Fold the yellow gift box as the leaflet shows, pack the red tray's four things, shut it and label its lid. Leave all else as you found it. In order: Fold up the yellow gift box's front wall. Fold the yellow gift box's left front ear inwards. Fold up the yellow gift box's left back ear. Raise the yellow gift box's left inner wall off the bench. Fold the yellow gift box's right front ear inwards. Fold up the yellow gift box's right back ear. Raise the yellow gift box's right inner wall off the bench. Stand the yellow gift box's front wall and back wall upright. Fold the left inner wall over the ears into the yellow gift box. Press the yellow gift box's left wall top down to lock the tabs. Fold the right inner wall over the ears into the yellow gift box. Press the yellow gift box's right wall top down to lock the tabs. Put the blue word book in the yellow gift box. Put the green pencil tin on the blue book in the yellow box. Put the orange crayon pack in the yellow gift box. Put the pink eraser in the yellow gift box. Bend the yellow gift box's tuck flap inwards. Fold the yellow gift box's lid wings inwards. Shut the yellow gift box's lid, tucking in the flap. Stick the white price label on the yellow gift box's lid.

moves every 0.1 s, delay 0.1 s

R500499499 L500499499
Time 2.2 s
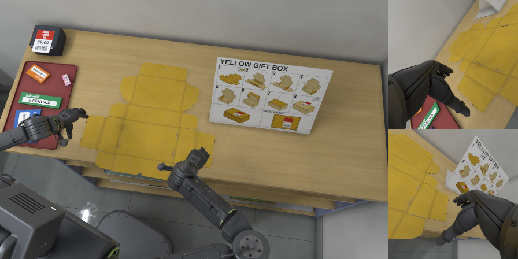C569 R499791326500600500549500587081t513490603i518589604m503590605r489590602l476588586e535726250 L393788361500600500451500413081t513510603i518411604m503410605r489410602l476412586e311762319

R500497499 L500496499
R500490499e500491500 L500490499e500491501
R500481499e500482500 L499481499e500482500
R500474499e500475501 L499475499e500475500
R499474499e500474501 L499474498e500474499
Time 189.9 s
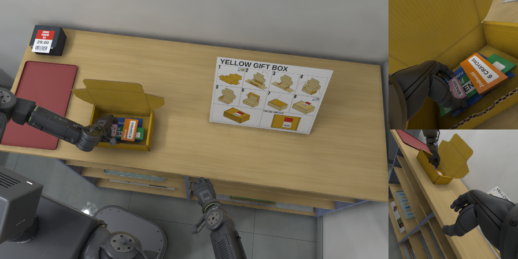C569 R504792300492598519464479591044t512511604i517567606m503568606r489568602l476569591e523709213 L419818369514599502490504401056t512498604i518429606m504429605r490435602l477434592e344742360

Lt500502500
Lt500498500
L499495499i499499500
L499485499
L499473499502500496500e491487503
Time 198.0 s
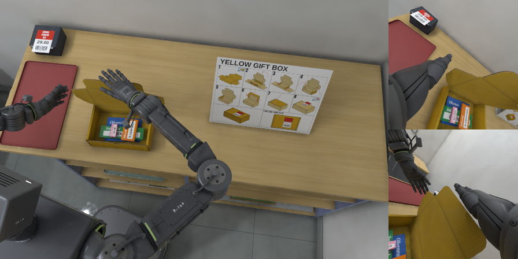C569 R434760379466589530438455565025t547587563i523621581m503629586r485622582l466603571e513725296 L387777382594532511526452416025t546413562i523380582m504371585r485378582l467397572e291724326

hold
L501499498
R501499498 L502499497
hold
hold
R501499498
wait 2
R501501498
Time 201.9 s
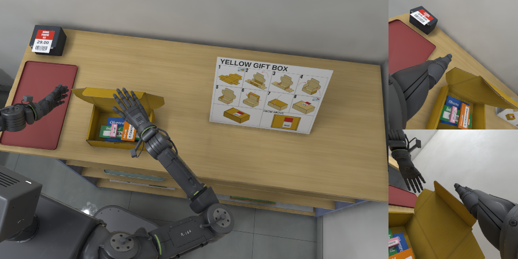C569 R443769366459576550461435565025t547587563i523621581m504629586r485622582l467601574e515756270 L388777381594532511526452416025t546413562i523380582m504371585r485378582l467397572e291724326

R521492501485510516500r500501499
R520492500485510516500
R521492500485510516500
R521493500484509516500r500502498l500499501
R520494501484509516500l499502498
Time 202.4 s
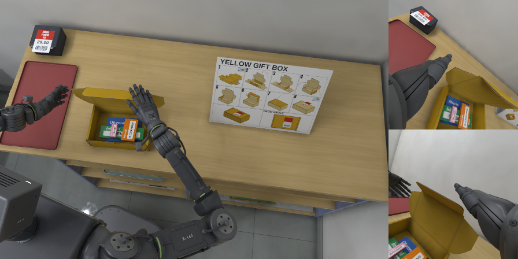C569 R452766367447575539487447584025t547587563i523621581m504629586r485622582l467601574e517754267 L388777381594532511526452416025t546413562i523380582m504371585r485378582l467397572e291724326

R519495501484509516500
R518497502485510516500
R517499502485510516500l500500499
R514502503485510516500l500500499e501498500
R512504505484509516500e500499502
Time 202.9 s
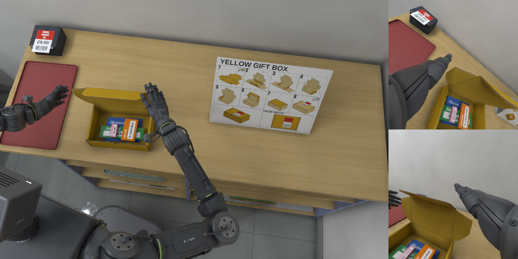C569 R458765368435569531509466594025t547587563i523621581m504629586r486623581l467602574e518753265 L388777381594532511526452416025t546413562i523380582m504371585r485378582l467397572e291724326

R510506506484509516500l500499500
R509508506484509516500l500502497
R508510506485510516500
R508511506485510516500
R507511506485510516500
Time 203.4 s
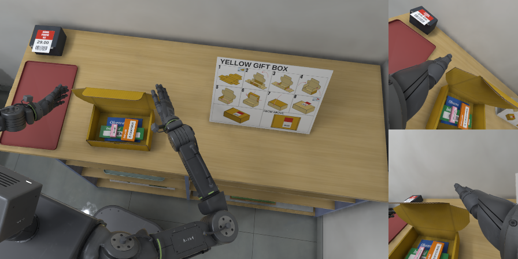C569 R462768370424559526527492596025t547587563i523621581m504629586r486623581l467601574e517755267 L388777381594532511526452416025t546413562i523380582m504371585r485378582l467397572e291724326

R507511507484509516500
R507511507484509516500
R507511507484510516500
R507511506485510515500
R507511506485510515500
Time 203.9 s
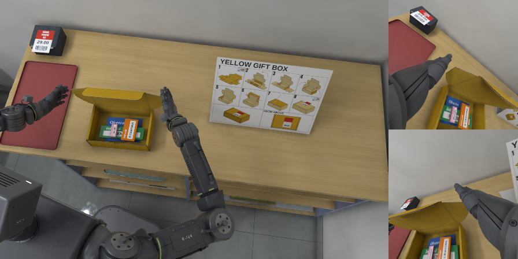C569 R464772373415547525537518591025t547587563i523621581m504629586r486623581l467601574e515756269 L388777381594532511526452416025t546413562i523380582m504371585r485378582l467397572e291724326

R507511506485509515500
R507510506485509515500
R506508504487508513500
R504506503490506510500
R502504501494504506500
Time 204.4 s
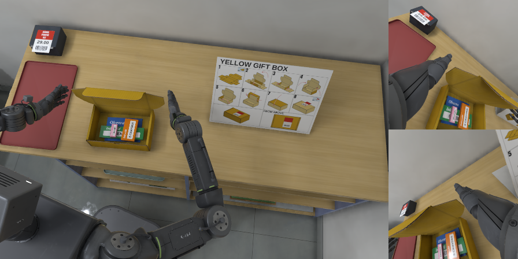C569 R467776376410534528542545579025t547587563i523621581m504629586r486623581l467601574e513758271 L388777381594532511526452416025t546413562i523380582m504371585r485378582l467397572e291724326

hold
R501500499
hold
hold
R496499499 L508499503
R492499499 L516499507
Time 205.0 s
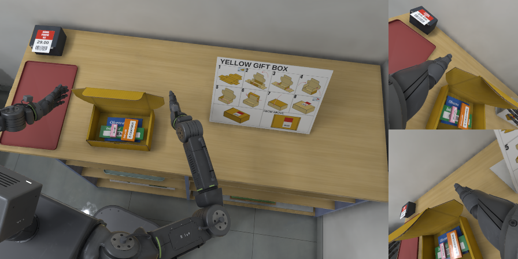C569 R467777376410532529542548577025t547587563i523621581m504629586r486623581l467601574e512759271 L388777382594532511526452416025t546413562i523380582m504371585r485378582l467397572e291725326

R486499499 L521499505
R484500497 L520500500
R484500493 L516500492
R487499489 L512499487
R489498485e503500492 L509499483
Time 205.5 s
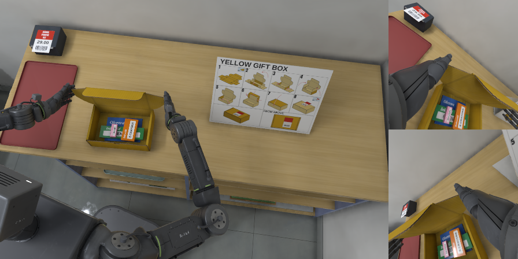C569 R461777375410532529542548577025t547587563i523621581m504629586r486623581l467601574e511760271 L395777382594532511526452416025t546413562i523380582m504371585r485378582l467397572e294733328

R490499483e504500490 L508499481e501511496
R488500481e504501489 L509499479e501515494
R486500479r500499500 L511499476r500501501e502519492
R482500476500496501500 L514499474500504499500m500501501e502518492
R478500474500492501500 L517499471500508499500i500501502r501503503e503518492
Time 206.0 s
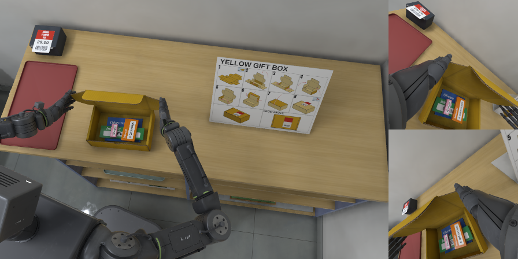C569 R457777368410533530543548577029t547587563i522624577m503632582r485621583l467601574e513760266 L398777374594533512527452416027t546413562i522377578m503369583r484375578l467397572e294738325

R475500474500488501500i500497504 L520499471500512499500i500501502r502504504
R474500477500486501500i500496505m501496505 L520499473500514499500i500503503r502504504
R475499483500487501500i500496505m501496505r500502497 L521499479500513499500i500503504m501501502r503503503
R476499489500489501500i500496505 L520499485500510499500
R483499494i500496504m501496504l500499501 L516500491i501503504r500500501
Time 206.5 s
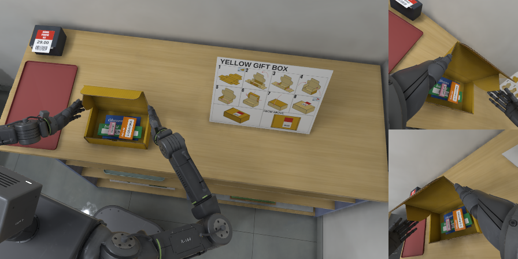C569 R448777360407532517532548582026t547587563i522621580m503629585r485619585l467602574e514760265 L405777364595532498515452413026t546413562i522377579m504370585r486380583l467397572e296742324

R492499497l500502498 L507499496i501504504m500501501
R510499499500501500500i500497503 L489500500500499500500i501505505r499499499
R526499500501504500500 L474499504501496500500i501504504r499499499
R539499502504506498500l500500499 L462499508504494501500
R542499503508505496500i500499501m500501499l500500499 L460499510508495502500r500499499e480463487
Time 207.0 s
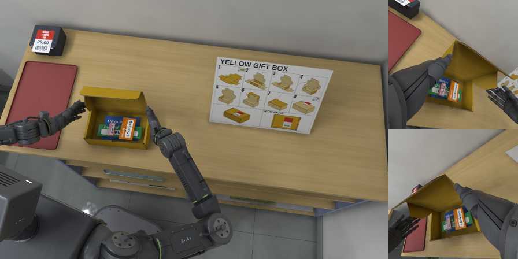C569 R450777360407532516530548582023t547587563i522618583m504626588r485619585l467603572e514760265 L403777364595532498515452413024t546413562i522381583m504371586r485379582l467397572e295742324

R534499506513502493500i500501500m500502498 L469498511514499504500e486477487
R522498508516497491500i500502498m499503497 L481498511518504506500i500498498e492494487
R513498510519494490500i500502498 L490498511520507507500e496506488
R509498510520492489500i500502497 L493499511521508507500i499498498e498512487
R507498510520492489500i500502497 L494498511522508507500e499514487
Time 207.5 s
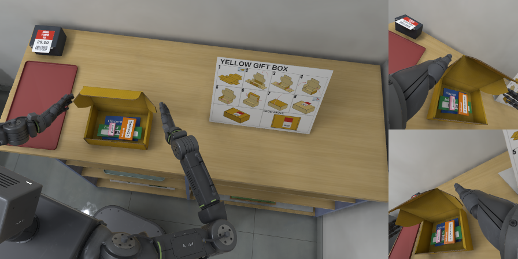C569 R462776363410539522532524591024t547587563i522619584m503629586r486619585l467603571e516758261 L393776370592538504514475404025t546413562i523380582m504371586r485378582l467397572e289734318

R507498509520492489500 L494498510522508508500e500514488
R507498509520492489500 L494498510522508508500e500513489
R508498509520492489500 L494498510522508508500e500512490
R508498509520491489500 L494498510522509507500e501512491
R508498509520491489500 L494498510522509507500
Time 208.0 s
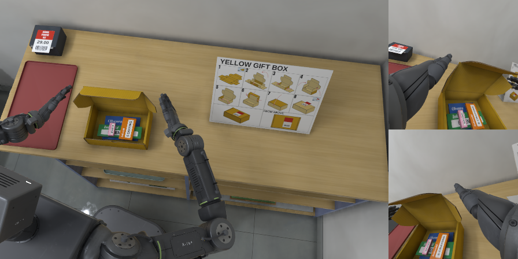C569 R464776367414546523524496597024t547587563i522618584m503629585r485619585l467603571e515759262 L391776374589546506505504400025t546413562i522380581m504371586r485378582l467397572e289738315

R507498509521491489500 L494498510521509507500
R507498509521492489500 L495498510522508507500
R507498509521492489500 L495498510522508507500
R507498508520492488500 L495498510522508507500
R507498508520492488500 L494498510521508507500
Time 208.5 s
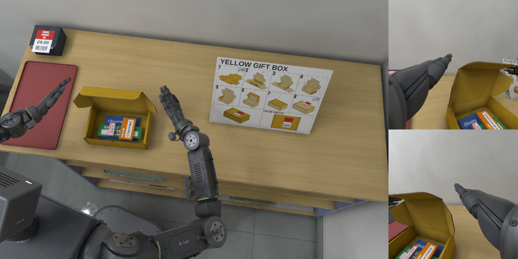C569 R468776372419552527507464593024t547587563i522618584m503629585r485619585l467603571e509766265 L388776380584553511489537408025t546413562i522380581m504371586r485378582l467397572e291746309

R507498508520492488500 L494498510521508507500
R507498509520491489500 L494498510522509507500
R508498509521491489500 L495498510522509507500
R508498509521491489500 L495499510522508508500
R508499509521492489500 L495499509521508508500
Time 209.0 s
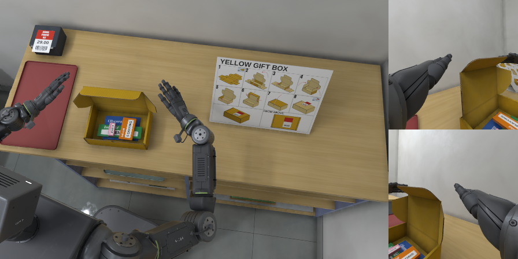C569 R471775376424557533489439579024t547587563i522618584m503629585r486619585l467603571e502770271 L386775384581557518474561425025t546413562i522380581m504371586r485378582l467397572e295756305

R507499509520492489500 L494499510521508507500
R507498509520492489500 L494498509521509507500e521527496
R507498509520492489500 L494498510522509507500e521525499
R507498508520491489500 L495498510522508507500
R507498508520492489500 L495499510522508507500
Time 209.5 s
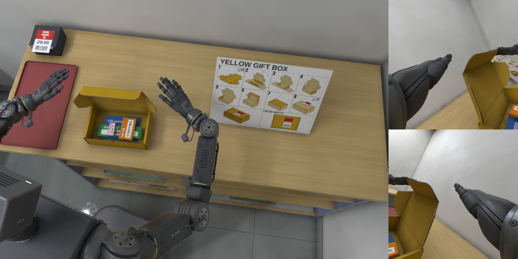C569 R474775380429558540472424559024t547587563i522618584m503629585r486619585l467603571e498770278 L384775389578558525460575448025t546413562i522380581m504371586r485378582l467397572e301764304

R507498508519492489500 L495499509520508507500
R506499506516493490500 L496498507517507506500
R505499505512495492500 L497498505514505505500
R503499502508497495500 L498499503
hold
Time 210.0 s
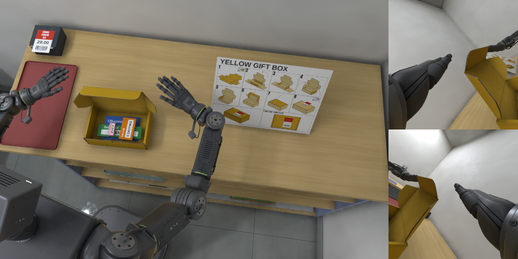C569 R477775384432557546455418536024t547587563i522618584m503629585r485619585l467603571e495766287 L382775393575557533449582473025t546413562i522380581m504371586r485378582l467397572e307770306

hold
R500499499500500500500
R500499499
hold
Lt503502501i500501501
Lt516516510i499508509m500505505r500502502
Lt518540526i497519517m500514512r501509509l501502503
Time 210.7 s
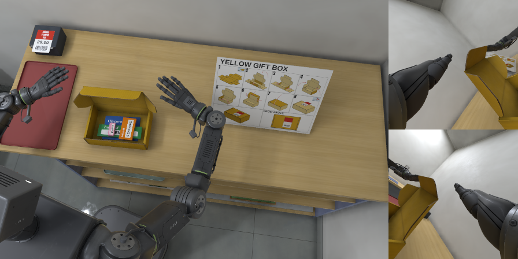C569 R477775384433557547455418535024t547587563i522618584m503629585r485619585l467603571e495765288 L381775393575557533449582474025t548414563i522380582m504372586r485378582l467397572e307770307

Lt500564537i496526519m500528517r503518515l504505506
Lt464576534i497520513m499530514r503522515l507510510
Lt451562518i498514507l508511510
Lt464537504i499507503m500513502r502515506
Lt484518497
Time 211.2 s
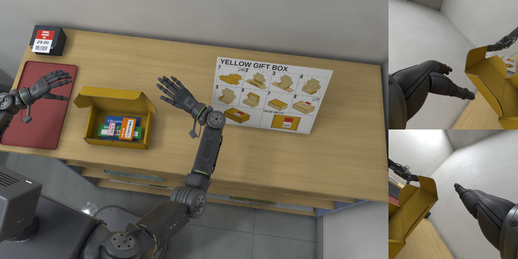C569 R477775384433557547455418535024t547587563i522618584m503629585r485619585l467603571e495765288 L382775393575557533449582474080t526500606i518408603m503406605r488402599l474407582e307770307

Lt492507498l501504503
Rt503499501i500501499r500503496 Lr500502501
Rt516484510i499494506m500494506r500502497l500500501 Ll501501501
Rt518460525i497483514m500485512r501496504l501498503
Rt499436537i496479516m500472517r503483513l504494507
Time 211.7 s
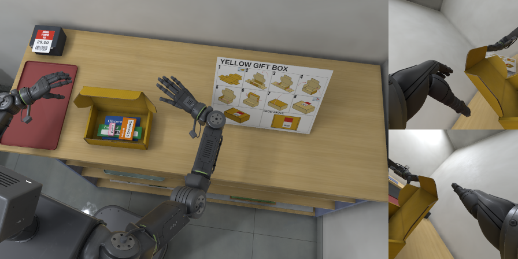C569 R477775384433557547455418535029t556580567i521615587m503626589r486619585l467604571e495765288 L382775393575557533449582474081t513511603i518411604m504410605r489410602l476412586e307770307

Rt464424533i497479513m500471513r503478514l507489511
Rt451439519i498485508m500479508r503478510l508487511
Rt464463504m500487503l506491507
Rt483483498l503495504
Rt492493498
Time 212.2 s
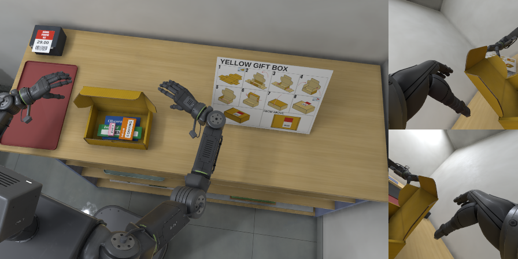C569 R477775384433557547455418535081t518493604i517589604m503591605r490591602l476589585e495765288 L382775393575557533449582474081t513511603i518411604m504410605r489410602l476412586e307770307

R493500499500499500500t495501500i500496501m500494500r500494500l501496503 L507499498500502500500t499495501i500505501m500505500r500505500l500503502
R479501501499498500500t497512503i500495502m500496501 L519501497500503500500t500489503i500508503m500504501
R465502502499497500500t499501500i500499500m500499500r500498500l500499501e491505502 L530502497498505500500t500499500i500503501m500502500r500501500l500501501
R456502503499496500500t500506501i500501500m500499500r500499500l500499501 L535502497497506500500t500499500m500502500r500501500l500501501
R456501502496496501500t500518502i500493502m500495500 L533501496494506500500t500502500
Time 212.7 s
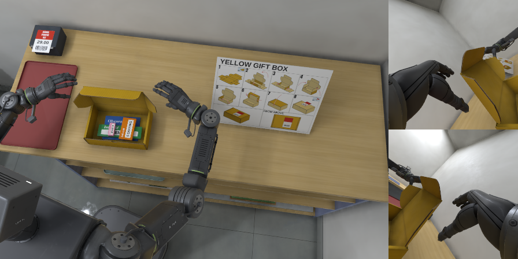C569 R470775385432558545454418535078t513496605i517584606m504587606r490586602l476586587e494766288 L388775393576557530448582475078t513506605i518416606m504414605r489413602l476414587e309770309

R462501500492495502500t500499500i501500500m500501500 L528500494490507500500m500501500
R469499497488494503500t500506501i500494501m500498500 L523499493487507500500
R475499496485493503500t500488497i500504498m500501499 L520498492485507501500
R478499496485493502500t500501500i500501500m500498500 L518498492486506501500e500491517
R481499496486494502500t501493498i500505499m500501500 L516499493487505501500
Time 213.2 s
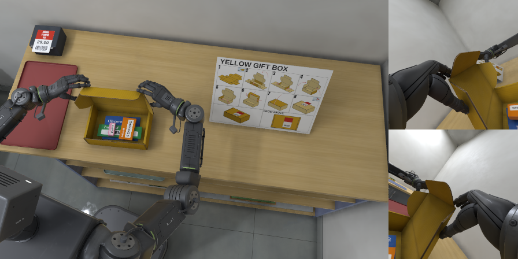C569 R456776384427561531453422542071t512499606i518581606m504584605r490585602l476585588e490767290 L399776390578561513445577468079t512507604i518415606m504415605r490415602l476415588e310768317

R483499496488495502500t501494499 L514499494489503500500
R485499495489496503500t502494499 L512499494490503500500t501498501
R488499496491497502500i500501499 L509499494492502500500t501496501
Rt504499500
L503499497t502494502
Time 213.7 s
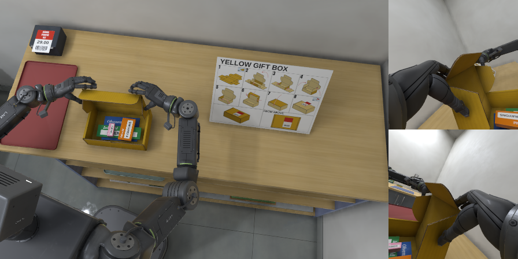C569 R449776383424563516452429551081t511490603i517582606m504585606r490585602l476585588e490766292 L403776388578563500443571460081t511510603i518415606m504415605r490415602l476415588e310765322

Rt504503501 Lt503494502
Lt503494502
Rt504505502 Lt503493501
hold
R500500498t503506502 Lt503494501
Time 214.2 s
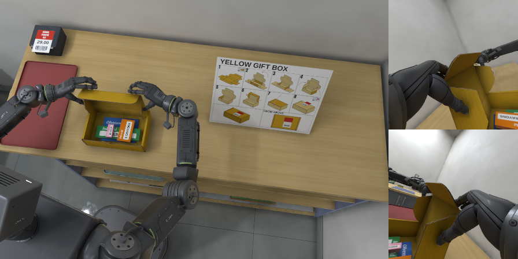C569 R449776383424563515452429552080t513491604i517581607m504585606r490585602l476585588e490765293 L404776387578563499443571459078t512506604i518415606m504415605r490415602l476415588e310765322

hold
Rt503506501 Lt503495501
hold
R499500497 L500499497
R498501493502501501500 L499501494502501499500t503496501
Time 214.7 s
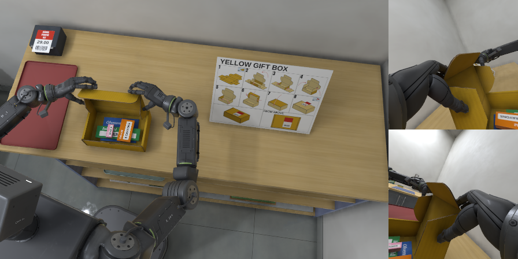C569 R449776383424563515452429552077t513494604i517581607m504585606r490585602l476585588e490765293 L404776387578563499443571459077t512505604i518415606m504415605r490415602l476415588e310765322

R496502489503502500500t502504501 L497502490503502499500
R495502486504502500500 L496503487505502499500
R495502484506502500500 L497503485507501499500t502497501
R496503482510501500500t501503501 L498504483511501499500t502498501
R497505480514501499500 L498506480515500498500
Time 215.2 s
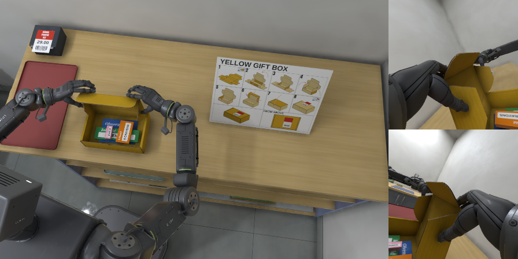C569 R447777379424562519453427549076t513495604i517581607m504585606r490585602l476585588e490769288 L402777384579562502443574464076t513504605i518415606m504415605r490415602l476415588e309766319

R497507477518500498500e499516476 L498508477518500498500t502499501
R497510475521500498500 L498510476520500497500
R497511475522500498500 L498511476521500497500t501499500
R497512477522500498500t503500501 L498512478520500497500t500499500
R498511480519500498500i501504498 L499511481517500498500
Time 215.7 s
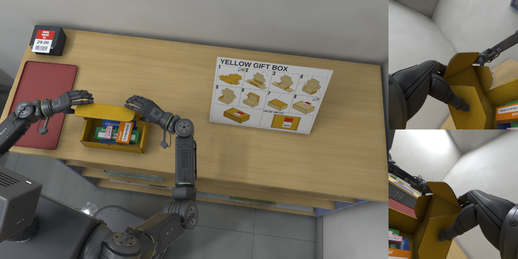C569 R446780370427557537450418527075t512496605i517582606m504585606r490585602l476585588e489777276 L401780375581556518446583487077t514504605i518415605m504415605r490415602l476415588e312774305

R498509485514500499500t502500500i501505498m500501500 L500508486513500499500t499500500
R499506491509500500500t500506501i500502499m500499500r500496500l500497502 L500505491508500499500
Rt500507501i501500500
Ri500499500m500498500 Li500501500
Lt500499500
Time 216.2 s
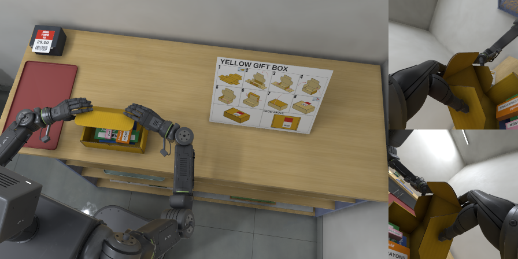C569 R446782367427552544449416516074t512497605i517583606m504584606r490582602l476581589e487779273 L401782372581552525447585497078t513506605i517415605m504415605r490415602l476415588e314777300

R500500499500500500500 Lt500499500
Rm500499500 Lt500500501
hold
hold
R497504492505500499500 L499503492505500499500i501502500
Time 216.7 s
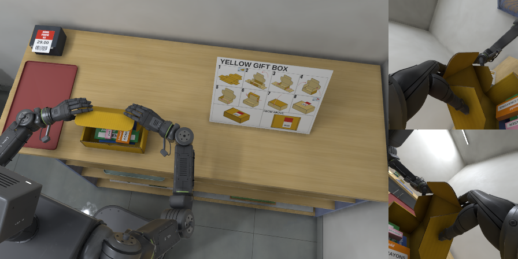C569 R446782367427552544449416516073t512498605i517583606m504583606r490581602l476580590e486779273 L401782372581552525447585497080t513507604i517415605m504415605r490415602l476415588e314777300

R495507485509500499500t501504501r500499500 L497507486510501499500t500496501i500504501m500502500r500505500l500502501
R494511480515500498500t501502500i501501500m500501500 L496511480515501498500t500493502i500505501r500506500l501505502
R494513478518500498500 L496513479517501498500m500502500
R495517479520500498500t502502500 L497516479520500497500r500503500e520513473
R496519481522500498500t502501500 L498519481522500497500t501494501i500506501m500502500r500502500l500502501e523513475
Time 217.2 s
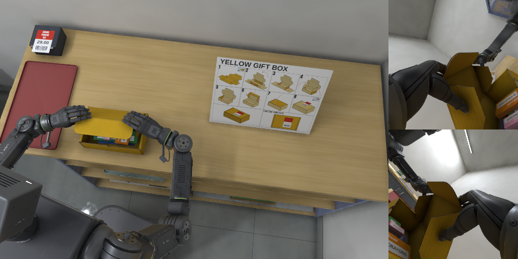C569 R444786360428545553447415501075t512497605i517584606m504584606r490580602l476580590e483783266 L399786366583545533449585513075t512505605i517416605m504417605r490421602l477420590e318780291

R497522483523500498500e492506489 L499521482523500497500r500502500e524513478
R498522484523500498500t502500501i500501500e498503492 L499522484522500498500
R498520487520500498500m500501500e504500495 L499520487519500498500t500497501i501504501r500501500
R498516490516500498500t501501501e505499498 L499516490515500498500t500498500
R498511494t501504501i500499500m500499500e504498500 L500510494510500499500t500499500i501503500
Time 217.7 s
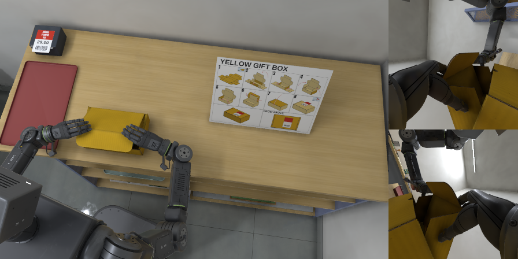C569 R444794355430530564444420477077t512496605i518585606m504584606r490580602l476580590e482784263 L399794360584530545452580537074t512504605i517417605m504419605r490423602l477421590e326784284

R499505497505499499500t501508501i500498501 Lt501500500i500502500
Lm500499500
R499500499 Li500501500
R499500499500500500500t501505501i500498501 L500500499t500499500
hold
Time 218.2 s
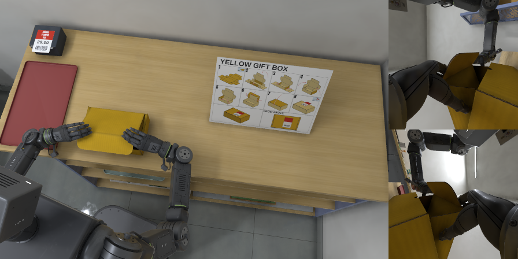C569 R443796354430528565444422473073t512498605i517584606m504583606r490580602l476580590e483784263 L399795360584528546452578540076t512506605i517417605m504418605r490423602l477421590e327784283

hold
hold
Rt501504500 Lt501499501
hold
R505495498499500500500t501505501 L494497500499501500500t500499500i500501500
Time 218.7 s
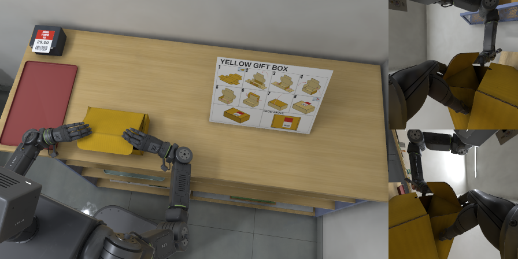C569 R443796354430528565444422473073t512498605i517584606m504583606r490580602l476580590e482784263 L399795360584528546452578540077t512507604i517417605m504418605r490423602l477421590e327784283

R513490495497501500500t501506501m500499500l501500500 L485493500498501500500t500499500i500499500
R518483494494503501500 L479487504496501503500t500501500m500499500r500499500l500499500
R516479494489507502500 L479482508494501507500t500502500i500498500m500498500r500498500l500498499
R511476495485511503500t501502500 L485478513492500512500t500503499i500498500m500497500r500497500l500497499
R506474497483513503500t500503500i500499500m500499500r500499500l499500500 L491476518490500516500t500503499i500497500m500496500r500496500l500497499
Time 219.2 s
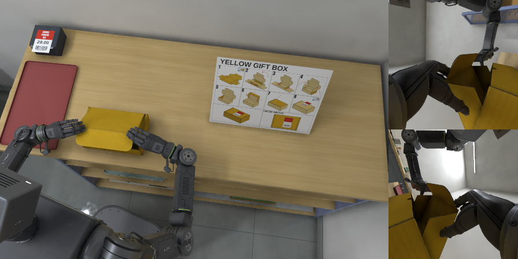C569 R449790353434535566443419485066t512504606i517581607m504582606r490580602l477580590e487783257 L392791362582537543447577536081t512509604i517413604m504416605r490421602l477421590e319781286

R504473497482514503500t500504500 L497475522489499519500i500496499m500494500r500490500l500493497
R503473498481515503500t500495499i500505499m500498500r500497500l500498501e521491476 L500476525489499521500r500492500l500492495
R503473498481515503500t500499499i501501498m500493500r500494500l500495502 L504479525488500522500t501500500i501499500r500493500l500494497
R503474498480515504500t500504499i501497498m500489500 L509483524488500522500i501499500e472463556
R503474498481515504500t500506499r500494500l500495501 L515489522488500522500e482463559
